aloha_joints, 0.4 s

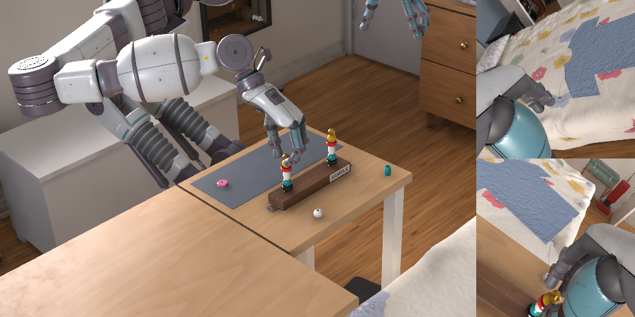R joints 136 88 -94 121 66 -72 52, 652 -483 124, -1 -1 -100, 97 -26 -1, 20, tips 21 38 154, 34 78 155, 9 79 155. L joints 134 25 -75 105 65 -98 75, 744 -51 268, 0 0 -100, -100 0 0, 119, tips 22 14 152, 30 -130 154, 6 -130 154. Torso joints 289. Camera 1356 -1842 1058, -44 73 -52, 87 48 -7
[2.333, 0.443, -1.311, 1.838, 1.136, -1.709, 1.305, 1.00, 0.022, 0.014, 0.152, 0.030, -0.130, 0.154, 0.006, -0.130, 0.154, 2.376, 1.530, -1.634, 2.118, 1.145, -1.258, 0.903, 0.17, 0.021, 0.038, 0.154, 0.034, 0.078, 0.155, 0.009, 0.079, 0.155, 0.289]

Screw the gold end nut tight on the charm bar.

[2.333, 0.442, -1.311, 1.837, 1.136, -1.710, 1.304, 1.00, 0.022, 0.014, 0.152, 0.030, -0.130, 0.154, 0.006, -0.130, 0.154, 2.327, 1.567, -1.591, 1.967, 1.611, -1.022, 0.014, 0.16, 0.021, 0.038, 0.154, 0.034, 0.078, 0.155, 0.009, 0.078, 0.155, 0.289]
